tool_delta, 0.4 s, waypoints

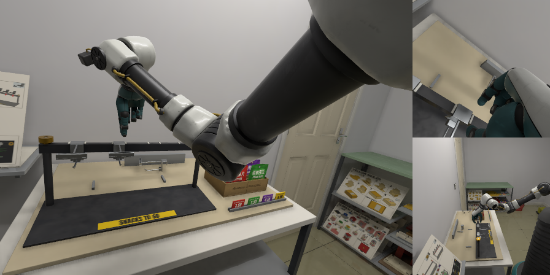R -224 148 544, 6 99 -12, -44 14 89, 19, tips 15 23 124, 16 71 126, 6 43 74, -10 40 66, -22 39 60. Base. Camera 1230, 3 24 97, 99 -14 0

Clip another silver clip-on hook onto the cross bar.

R500499499500500500499t500501500i500500500m500500500r500500500l500500500 B501499502
